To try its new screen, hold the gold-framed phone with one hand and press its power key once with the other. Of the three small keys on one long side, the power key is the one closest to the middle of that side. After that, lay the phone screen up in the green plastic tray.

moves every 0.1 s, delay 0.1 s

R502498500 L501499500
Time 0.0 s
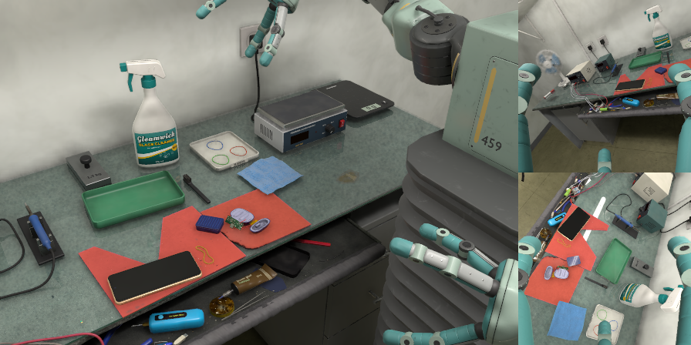C533 R495579479440573467444491582142t500418647i571541647m429541647e556563557 L548608362414507551551496586142t500582647i571459647m429459647e641659335

Lt500492503i496502502m504502502
Lt500463510i487506506m512507506
Lt500431507i466516510m532519510
Lt500408489i448526507m550530507
Lt500420476i458521504m540524504
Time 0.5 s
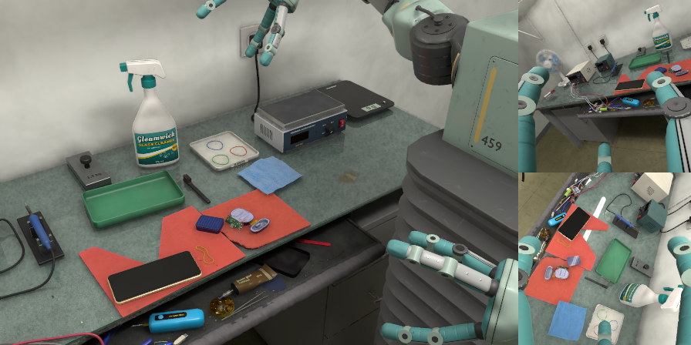C533 R495579479440573467444491582142t500418647i571541647m429541647e556563557 L548608363414508551551496586088t500533657i552468654m447469654e641659335

L502499499t500453478i475513500
Lt500482488
Lt500495496i492504498m508504498
R501499499 Lt500506504i491506491m509505491
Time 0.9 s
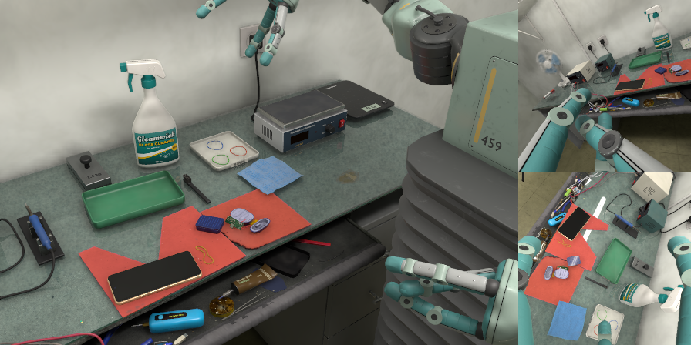C533 R495579479440573467444491582142t500418647i571541647m429541647e556563557 L548608362415508551551496586035t500471634i519485656m479489656e641659335

Lt500519511i493507474m508504474
Lt500528514i499505459m503501459
Lt500520509i508499462m494496463
Lt500519508i505496474m495495475
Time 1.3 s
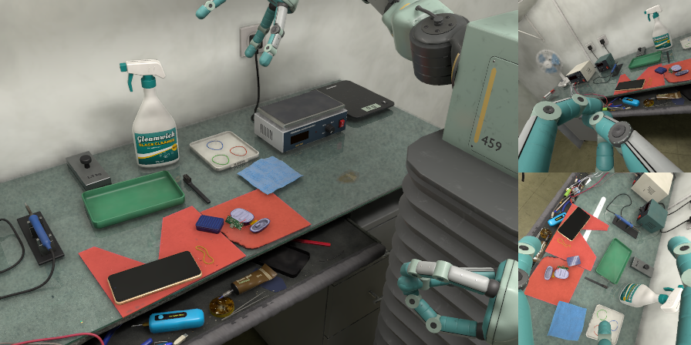C533 R495579479440573467444491582142t500418647i571541647m429541647e556563557 L548608362415508551551496586013t500480639i511495635m489496634e641659335

Lt500510503i503496491m498497491
Lt500505501i502498497m498498497
Li501499498m499499498
R501501498500501500500
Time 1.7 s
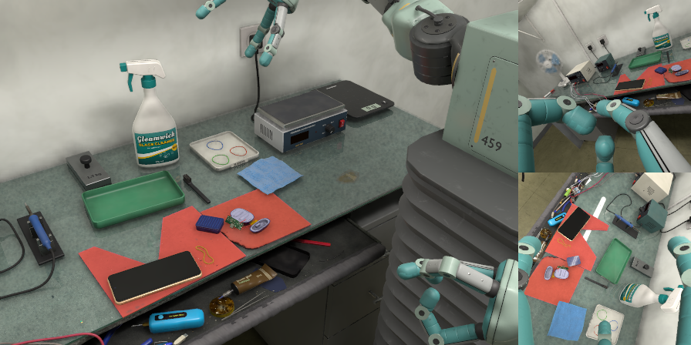C533 R495579479440573467444491582142t500418647i571541647m429541647e556563557 L548608362415508551551496586009t500499646i516491610m484491610e641659335

R499505495499502499500t500501500i499500500m501500500
R495513489497505496500t500503501i496498502m504498502
R490522482495509494500t500509503i488493504m512493504
R484533474493513491500t500505501i494496502m506496502
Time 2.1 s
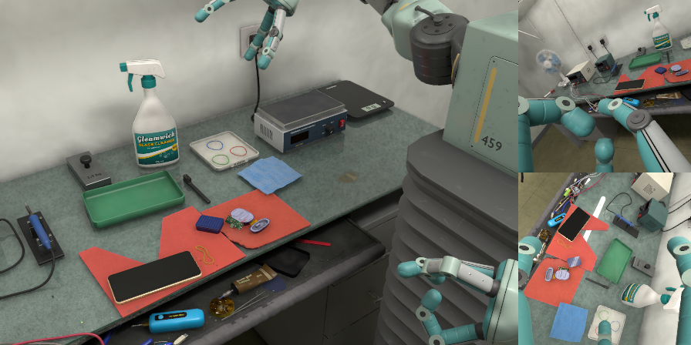C533 R494581478441574468446492584142t500419647i570540647m430540647e554563556 L548608362415508551551496586009t500500647i516490608m484491608e641659335

R479542467492517490500t500515503i481489504m519489504 L501499500
R476549463491519488500t500498498i504502498m496502498
R475553460490521487500t500509501i488493501m512493501
R474554459490522487500t500494497i509505496m491505496e435557453
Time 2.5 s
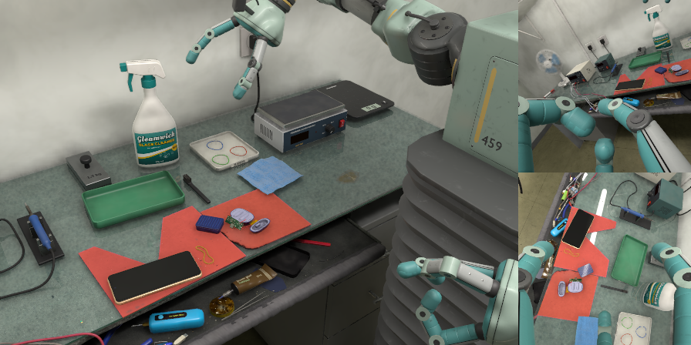C533 R486597466445579472464508593121t500429649i558534650m442534650e530574546 L548608362414508551551496586009t500500647i516490608m484491608e641659335

R475554459490523488500t500506500i494497500m506497500e445557450
R475553459491523488500t500515500i483490500m517490500
R475553459491523489500t500499498i506503497m494503497
R474554458492523489500t500494498i508505497m492505497
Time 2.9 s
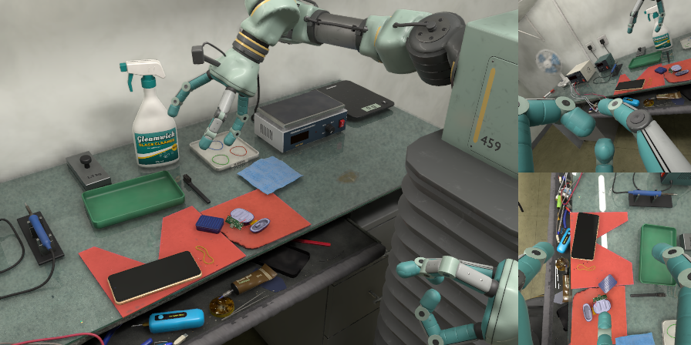C533 R478613454450583476489521597110t500435649i553531650m447531650e516589533 L548608363415508551551496586009t500500647i516490608m484491608e641659335

R474555458493523489500t500491498i511507496m489507496e474532453
R474554459493523489500i504502498m496502498e477521456
R474552460493523490500t500502500i500500499m500500499e480513459
R476547464494522492500e482510460
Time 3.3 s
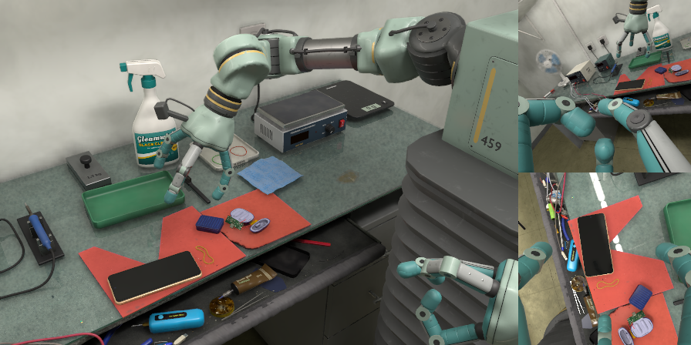C533 R469633440456588481519529594122t500430647i559535647m441535647e507601517 L548608362414508551551496586009t500500647i516490608m484491608e641659335

R480541469495519493500e485507464
R485530476496515495500e489505472
R490520484497510497500e493504480
R495511491498506498500e496502488
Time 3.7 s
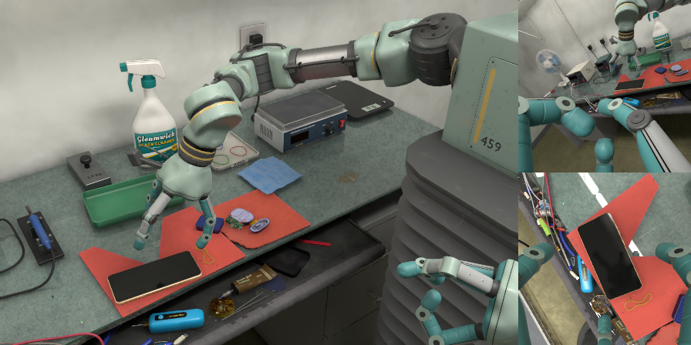C533 R461650428461591486545532583121t500432647i559534647m441534647e501604503 L548608362415508551551496586009t500500647i516490608m484491608e641659335

R498504496
hold
hold
hold
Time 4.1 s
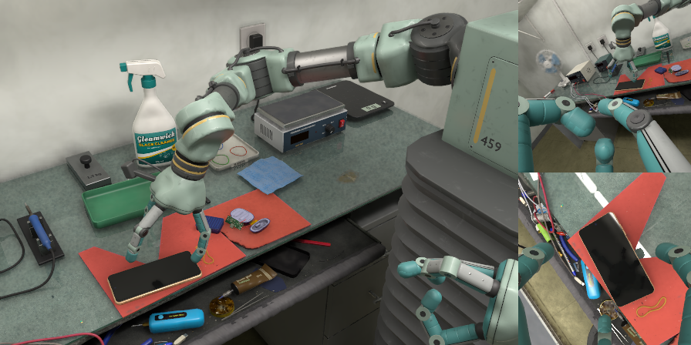C533 R459652426462591486548532581121t500432647i559534647m441534647e500604502 L548608362415508551551496586009t500500647i516490608m484491608e641659335

hold
hold
R502497500
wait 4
R500502500501500497500
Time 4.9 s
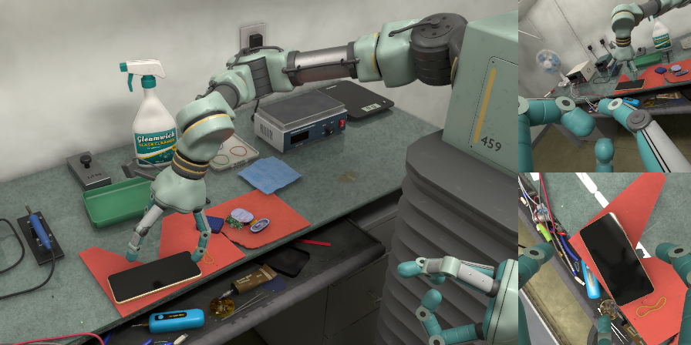C533 R460651426462591486548532581121t500432647i559534647m441534647e500604502 L548608362415508551551496586009t500500647i516490608m484491608e641659335

R500507500502500494500
R499515499504500488500
R499521499506500483500
R499526498508500480500
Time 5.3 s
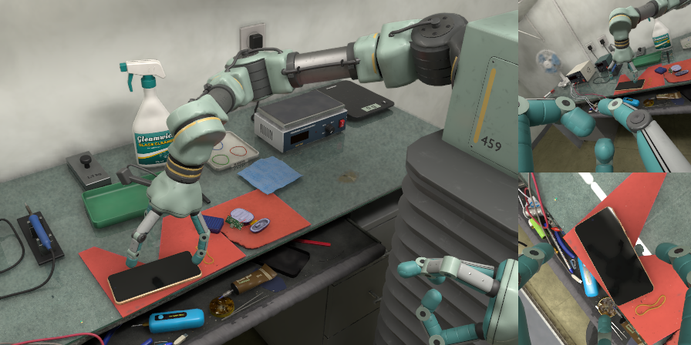C533 R459655426470595489551526582121t500432647i559534647m441534647e500604500 L548608362415508551551496586009t500500647i516490608m484491608e641659335

R499527498508500479500
R500526498507500481500
R499523499505500485500
R501521500503500491500
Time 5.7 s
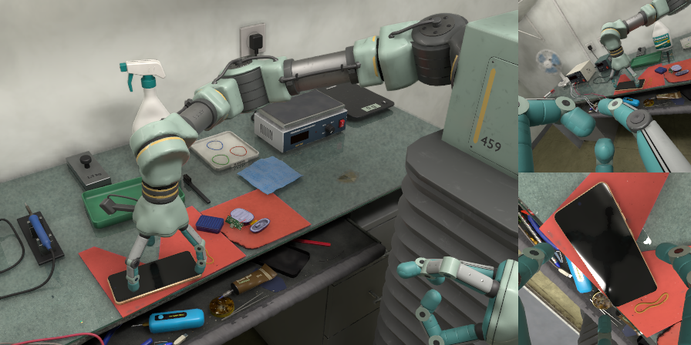C533 R459665425494600498554505584121t500432647i559534647m441534647e497605490 L548608362414508551551496586009t500500647i516490608m484491608e641659335

R501517500
R501513500501500499500
R501509500
hold
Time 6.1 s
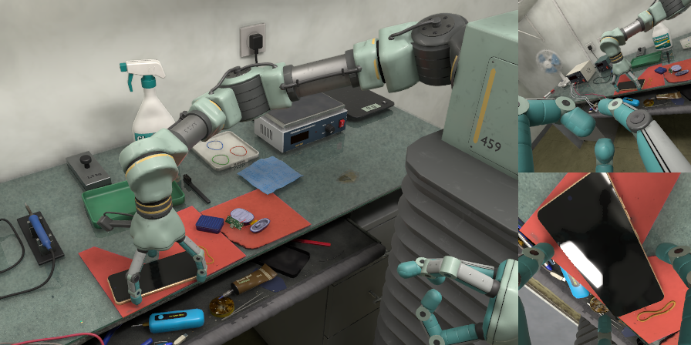C533 R459671425500600500555500584121t500432647i559534647m441534647e497607485 L548608362415508551551496586009t500500647i516490608m484491608e641659335

hold
hold
R502499499500498500500t500503500i496498500m504498500
R504499498500496500500t500510500i495497500m505497500
R506498495500494500500
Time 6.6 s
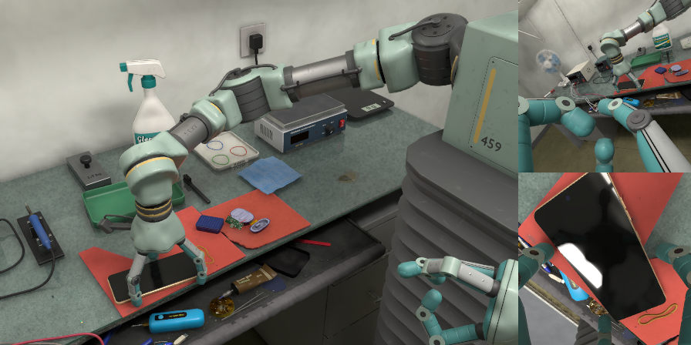C533 R459672425500600500554500584120t500432647i559534646m441534646e497608485 L548608362415508551551496586009t500500647i516490608m484491608e641659335

R508498493500492500500t500503500i495497500m505497500
R509497492500491500500t500499500i499500500m505497500
R509497491500491500500t500499500
R510498491502492501500t500502500
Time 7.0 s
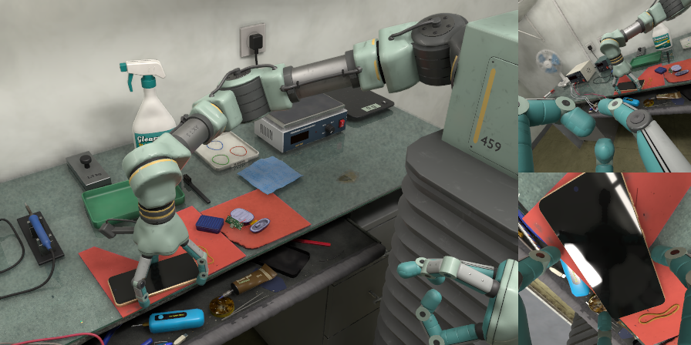C533 R461672423500600500546500589108t500438647i555532646m447530646e497608484 L548608362415508551551496586009t500500647i516490608m484491608e641659335

R510500490504494503500t500504500
R511503488507496505500t500502501i495497501m505498501
R512505486509498507500t500504500i490494501m508496500e496495477
R512505485510499508500e495491473
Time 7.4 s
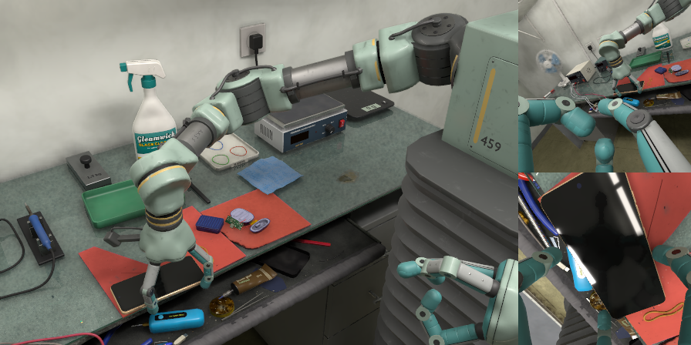C533 R464672420496600505540497592104t500441647i555532646m450528647e496607480 L548608362415508551551496586009t500500647i516490608m484491608e641659335

R513505484509500507500t500504500i489494501m508496500e495489472
R512504484507500505500t500505500i488494500m509495500e496490474
R512503485505500504500t500498500i497500500m495504500e497491476
R510502488505500503500t500496500m493506500e498493478
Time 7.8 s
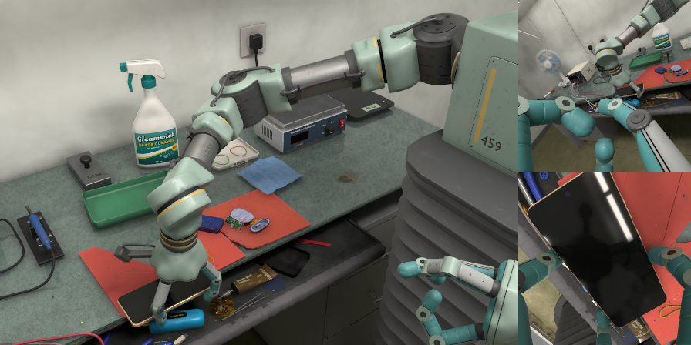C533 R468674415489598514540491591095t500445647i552529647m455525647e495604473 L548608362414507551551496586009t500500647i516490608m484491608e641659335

R507502493505500503500m492507500
R504503497505500504500i497499500
R501503501505500504500i497498500m500501500
R500502503504500504500t500501500m502499500e499495490
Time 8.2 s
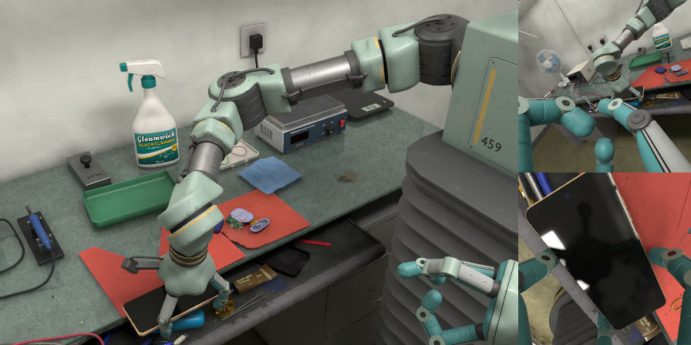C533 R470675412484596521540487591104t500441647i551530647m447530647e495602466 L548608362415507551551496586009t500500647i516490608m484491608e641659335

R499501504504500503500
R499500503
R499500502t500501499i498498500
Rm502500500
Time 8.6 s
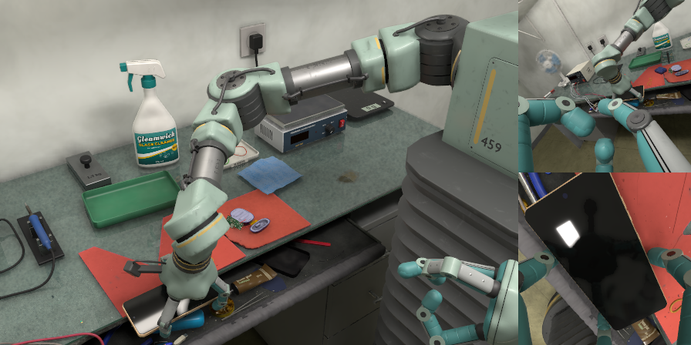C533 R469676413481595525541484590102t500441647i551530646m448529647e494600465 L548608362414507551551496586009t500500647i516490608m484491608e641659335

hold
Rt500501500i498498500m503500500
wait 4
Rt500501501m503500500
R501499502
Ri497499501
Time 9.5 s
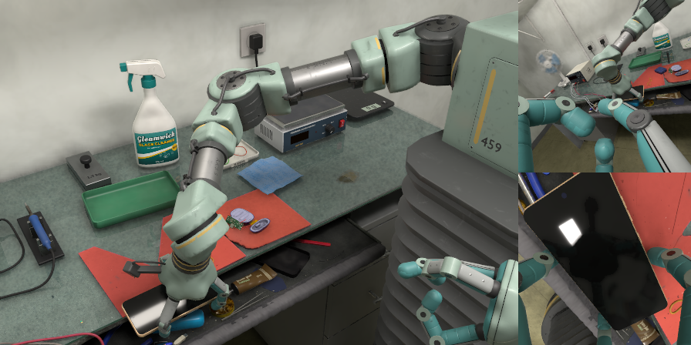C533 R469676413481595525541484590102t500441647i551529646m449529646e494601465 L548608362415507551551496586009t500500647i516490608m484491608e641659335

hold
Rt500502500
hold
Rt500501500i499500500m505497500
Rt500500499m511494500
Ri500501500m511494500
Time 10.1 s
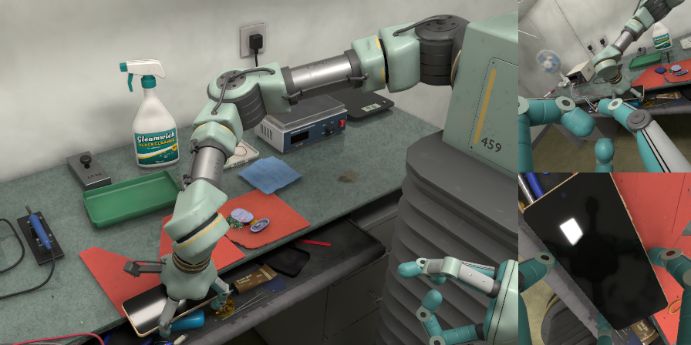C533 R469676413481595525541484590100t500441647i552530647m452528646e494601465 L548608362415507551551496586009t500500647i516490608m484491608e641659335

Rm511494500
R500499500t500503500i495498500m502499500
Rt500507501i490495500m505498500
Rt500509500i487493500m507497499
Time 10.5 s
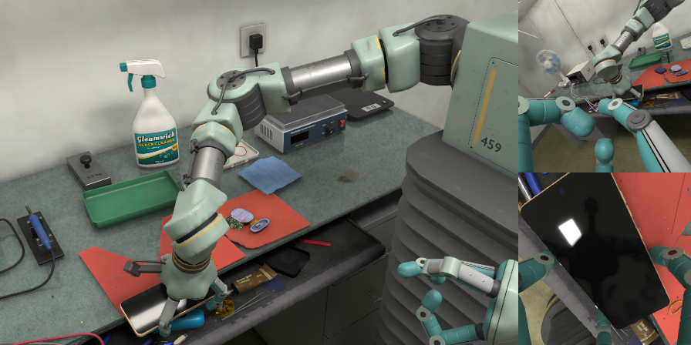C533 R469677413481595525541484590095t500443646i552530646m456524647e494601465 L548608362415507551551496586009t500500647i516490608m484491608e641659335

R499496503t500508500
R497493506t500507500i488493500m508497499
R493487512t500507500i487492500m508497500
R490482516
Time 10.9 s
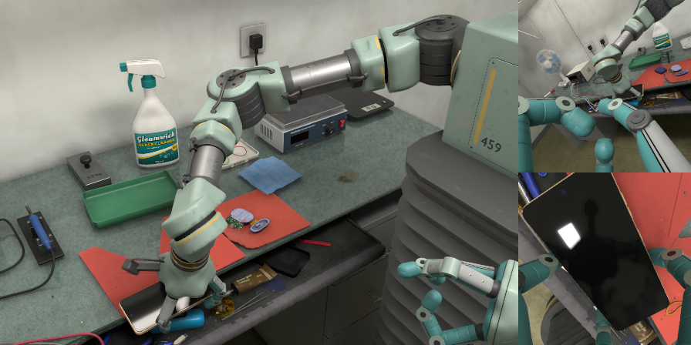C533 R468675415481595525541484590091t500446646i551530646m458522646e494600466 L548608362415507551551496586009t500500647i516490608m484491608e641659335

R488478518
R488478518
R490482515
R493486511
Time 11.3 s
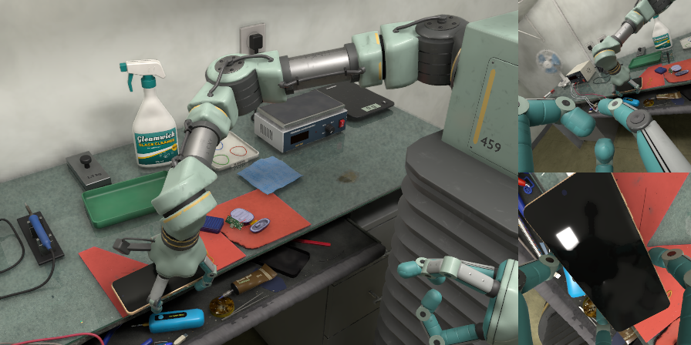C533 R464669420481595525541484590090t500447646i551530646m459522646e493596471 L548608362415507551551496586009t500500647i516490608m484491608e641659335

R496491506
R499495503
hold
hold
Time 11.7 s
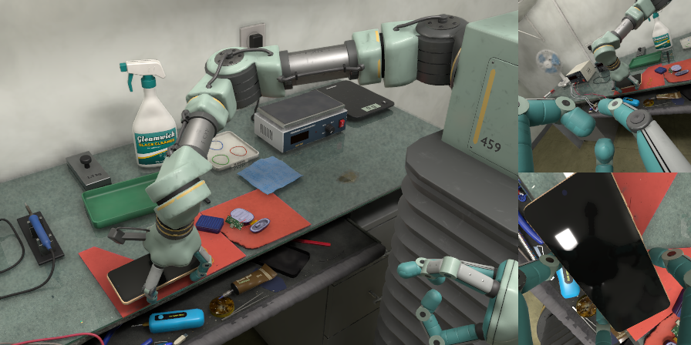C533 R462667422481595525541484590090t500447646i551530646m459521646e493594473 L548608362415508551551496586009t500500647i516490608m484491608e641659335

hold
R501498500499503501500 L499500502
R500497500497506501500 L495502505499500501500
R499496501495511502500 L489506510498500501500
R498496502493515502500 L483510514496500501500
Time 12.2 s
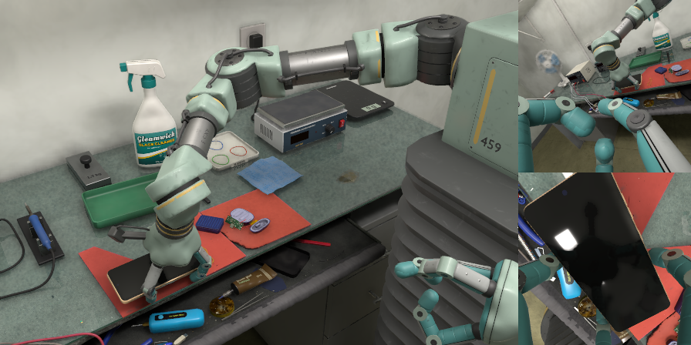C533 R462667422482595524546487588090t500447646i551530646m459521646e493594474 L546609364414507551551497586009t500500647i516490608m484491608e640660336

R497496503490522502500 L477515519495500501500
R496495502487527503500 L472518523494500502500
R495494503485533503500 L468521526493500502500e478508523
R495494503484536502500 L466522528493500502500e476508525
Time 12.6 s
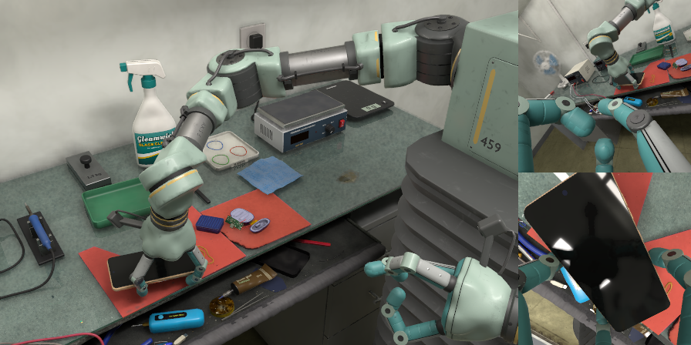C533 R461666423485598515570500571090t500447646i551530646m459521646e494597479 L537615371414509551551504586009t500500647i516490608m484491608e634662340

R494493504484539501500 L465522529493500502500
R494494504484539499500 L464523528493500502500
R495493503485540498500 L465523528493500502500
R495493503485540497500 L465523527492500502500
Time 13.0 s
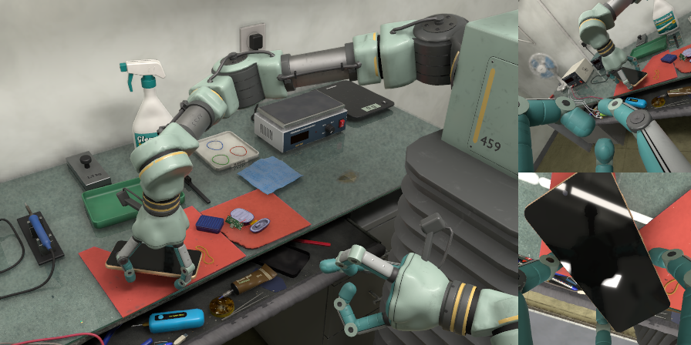C533 R459665424489599504592509537089t500447646i551530646m459521646e495600484 L526623379414511550551511585009t500500647i516490608m484491608e628664347

R495493502486540496500 L465522528492500502500e476503524
R494494503486539495500 L465522528493500502500
R494494503486539493500 L465522528493500502500
R494494503487539492500 L465522527493500502500e477498516
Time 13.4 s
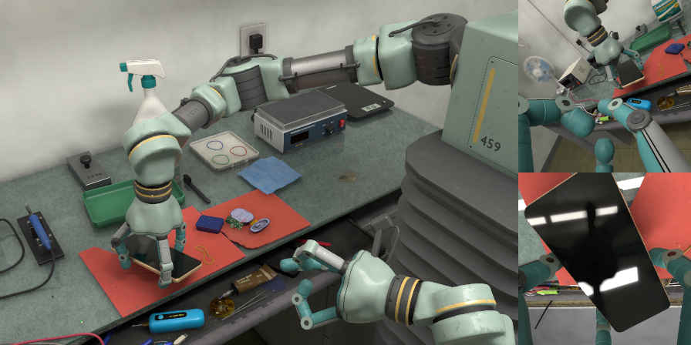C533 R456663424493599491599506490089t500447646i551531646m460521646e497604489 L513631389414513549551520584009t500500647i516490608m484491608e621665355

R495493503487539490500 L466522527493500502500e476495509
R495493502488539489500 L466522527493500502500e475493504
R495494503488539488500 L466523527493500502500e474491502
R495494502489539486500 L465522528493500502500e472489502
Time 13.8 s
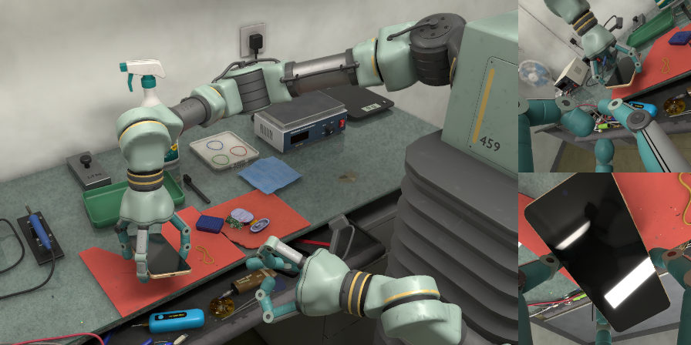C533 R454662425498597477580487442089t500447646i551530646m460521646e499609493 L499640399414516548551529581009t500500647i516490608m484491608e611663359

R495494503490538485500 L465522528493500502500e470488504
R495493503490538484500 L465521527493500502500
R495494503491537483500 L466520526494501501500
R502497500500500500500 L502498500500500500500
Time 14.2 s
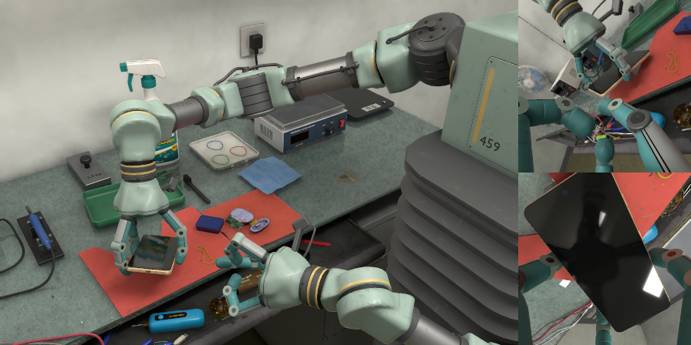C533 R452660426503593465543467416089t500447646i551530646m460521646e501612495 L486648409414518547550536578009t500500647i516490608m484491608e601660362

hold
hold
hold
hold
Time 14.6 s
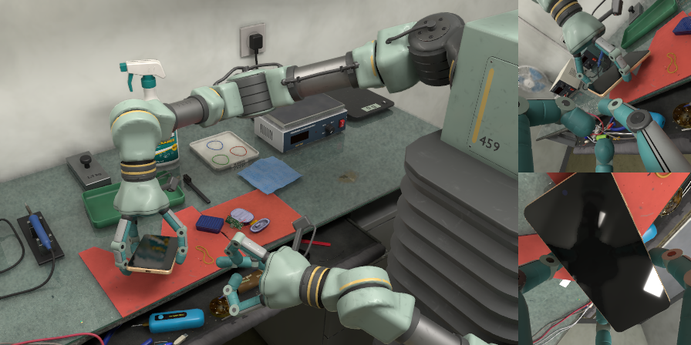C533 R453660425502595468554472420089t500447646i551530646m460521646e501611495 L490646406414517547550535579009t500500647i516490608m484491608e604660360

R500499501
R500497500500502499500 L500498500
R501494500499505499500 L500497499
R502489499498509497500 L499494499500501501500
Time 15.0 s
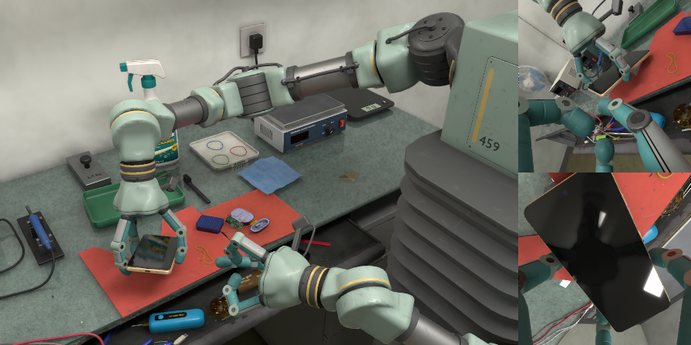C533 R452660426502595467553471420089t500447646i551530646m460521646e501611495 L489646407414517547550535579009t500500647i516490608m484491608e604660360

R501486500497514495500 L498493499499502500500
R501481500496520492500 L497491500499504500500
R500478500495525490500 L496489499498504500500
R500473500493529488500 L494487499498504501500
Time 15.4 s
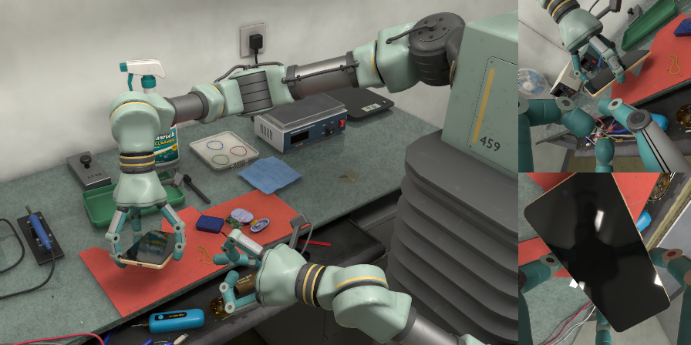C533 R452655425502593463532464412089t500447646i551530646m460521646e501611496 L488644406415518550553536577009t500500647i516490608m484491608e600658357

R500471500492532487500 L494486499498504501500e485489491
R500470500492532486500 L494487500499505501500
R500472500493530487500 L494487500499505500500
R500476500494525488500 L494487500499505500500
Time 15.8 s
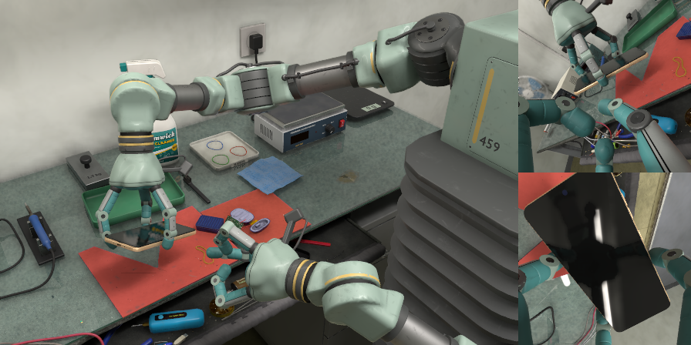C533 R451646425501589454492454412089t500447646i551530646m460521646e502611498 L485640406418518554557538573009t500500647i516490608m484491608e596654353

R500481500496520490500 L494486499498504500500
R501486500497513493500 L493487499499504501500
R501490499498509496500 L493488500499504501500
L490489503499504501500
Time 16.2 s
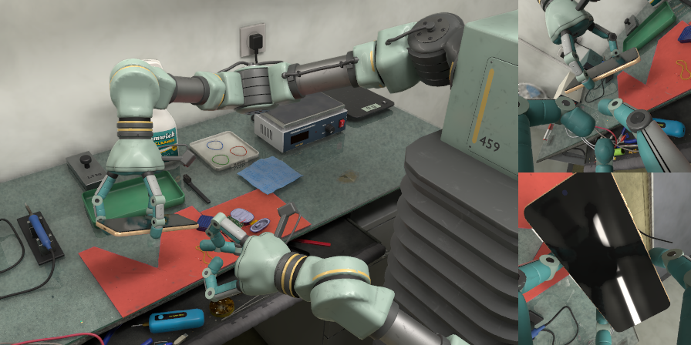C533 R451641425500587450472452417089t500447646i551530646m460521646e502611498 L483637406420519557560539570009t500500647i516490608m484491608e592651351

R502496500499502499500 L488492507499504500500
L484495511
L482499513499502500500
L482501514
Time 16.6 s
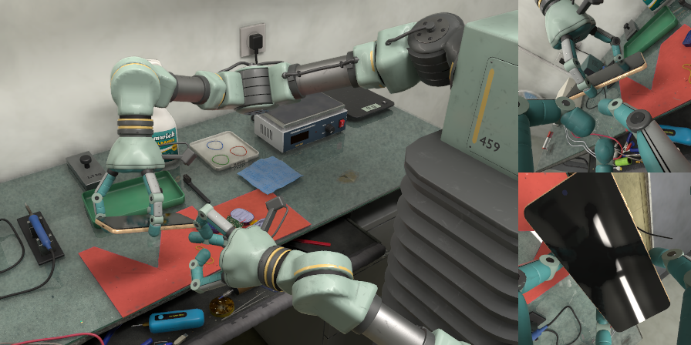C533 R451640425500586449469452418089t500447646i551530646m460521646e502611499 L477635409423519561563540567009t500500647i516490608m484491608e585645351

L484501514
L489502511
L493500507
L497499503
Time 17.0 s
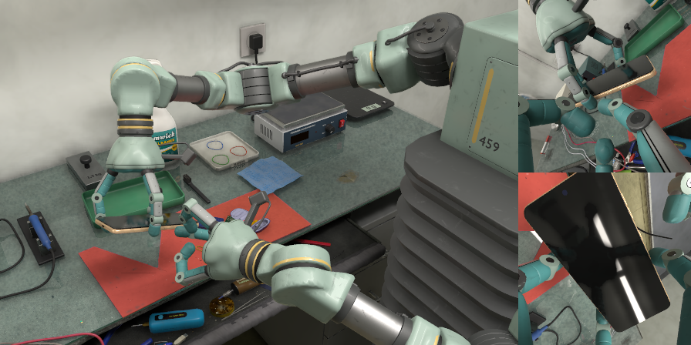C533 R451640425500586449469452418089t500447646i551530646m460521646e502611499 L472636413423520561563540567009t500500647i516490608m484491608e581643354

hold
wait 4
L503498500
R502497499 L504497500
hold
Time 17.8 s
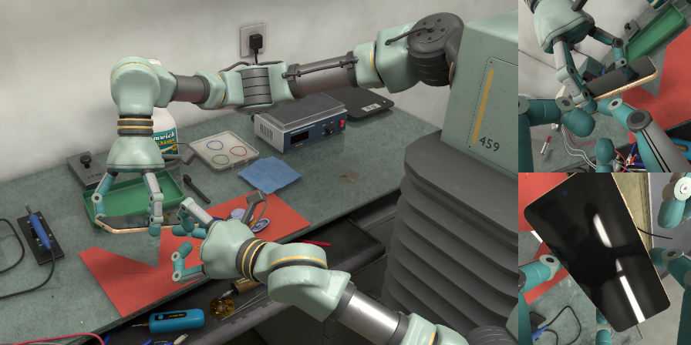C533 R451640425500586449469452418089t500447646i551530646m460521646e502611499 L471636414423519561563540567009t500500647i516490608m484491608e581643355

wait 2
L501498500
L500499501
L497500503500500501500
L495503505
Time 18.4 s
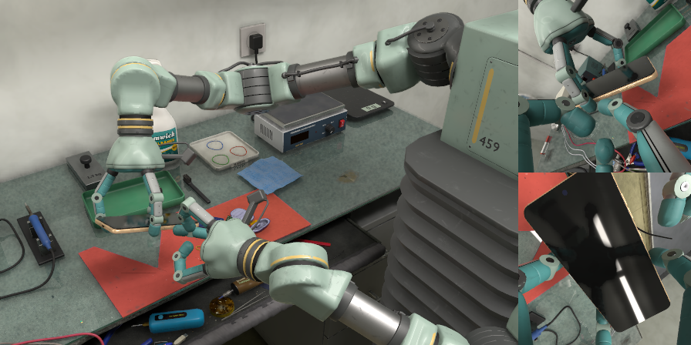C533 R451640425500586449469452418089t500447646i551530646m460521646e502611499 L471636414423520561563540567009t500500647i516490608m484491608e581643355

L493504506500499501500
R502498500 L494504505e493495505
L495502505e493493502
L497500504
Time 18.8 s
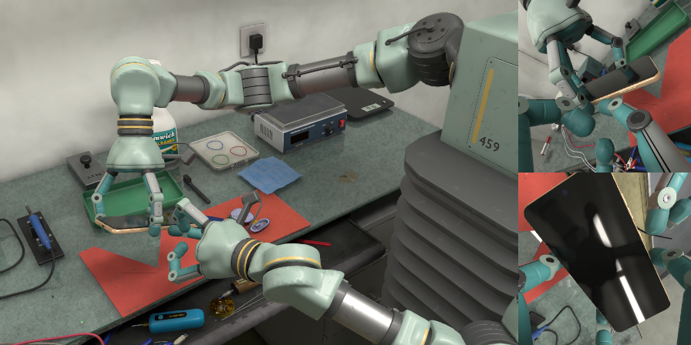C533 R451640425500586449469452418089t500447646i551530646m460521646e502611499 L468637416422519560562541567009t500500647i516490608m484491608e579642357

L499499504
L500498503
L500498503
hold
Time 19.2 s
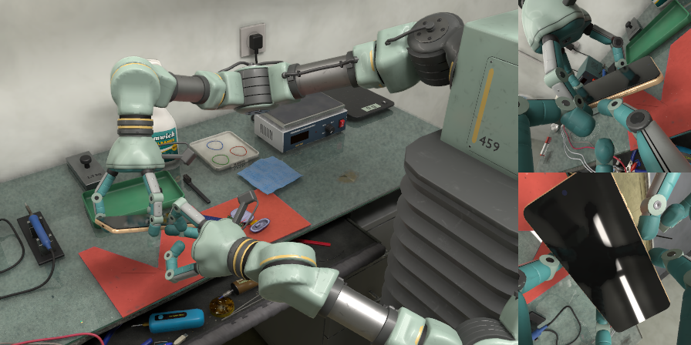C533 R451640425500586449469452418089t500447646i551530646m459521646e502611499 L467638417422519560562540567010t500499646i516490608m484491608e578641357

hold
hold
Lt500502501
hold
hold
Lt500503501
hold
hold
Lt500503502
hold
hold
hold
Lt500503502
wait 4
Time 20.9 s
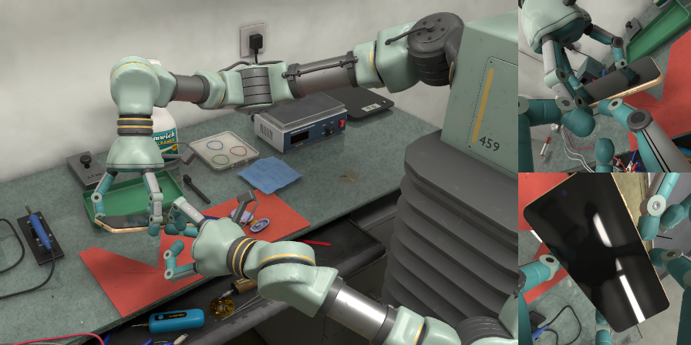C533 R451640425500586449469452418089t500447646i550530647m459520646e502611499 L467638417422519560562541567009t500500646i516490608m484491608e578641357

hold
Lt500504502
hold
L502498500
hold
L504498498
L506497496t500503502
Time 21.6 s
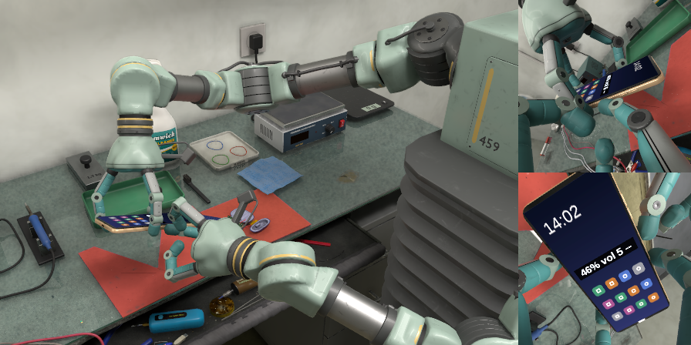C533 R451640425500586449469452418089t500447646i550530647m459520646e502611499 L467638417422519560562541567009t500500647i516490608m484491608e578641357

L511494491
L517490486
R501499503501501500500 L526483478t500498499
R499500508502501499500 L535477472
